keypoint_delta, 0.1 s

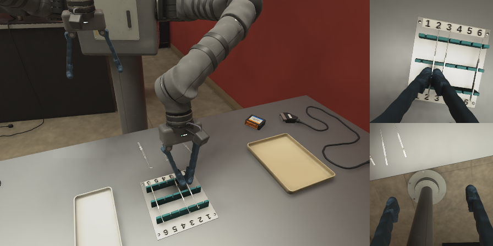R -258 285 652, 0 100 0, -94 0 -34, 124. L 10 489 421, 10 97 -24, -93 0 -37, 0. Camera 1386, 1 58 81, 100 -2 0

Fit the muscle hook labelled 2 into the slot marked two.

L500504500504500502496500498
